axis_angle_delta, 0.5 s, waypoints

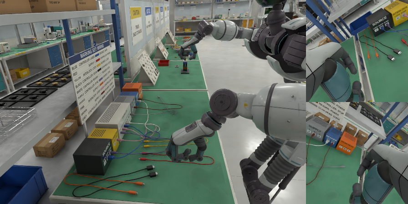R 476 -497 310, 0 0 -100, 99 -17 0, 10, tips 25 36 133, 26 80 135, 9 54 93. L 488 493 184, 1 1 -100, -99 -17 -1, 10, tips 24 -37 133, 26 -80 136, 8 -54 93. Base. Camera 491 1093 675, 15 -90 -40, -99 -14 -5

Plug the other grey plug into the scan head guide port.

right position: 5.1 0.1 -5.5; rotation: -0.01 0.00 -1.00 32.4; gripper: 1.0; thumb: 0.0 0.0 0.1; index: 0.0 0.0 0.0; middle: -0.1 0.1 0.0
left position: 0.0 0.0 0.0; gripper: 1.0; thumb: 0.0 0.0 0.0; index: 0.0 0.0 0.0; middle: 0.0 0.0 0.0
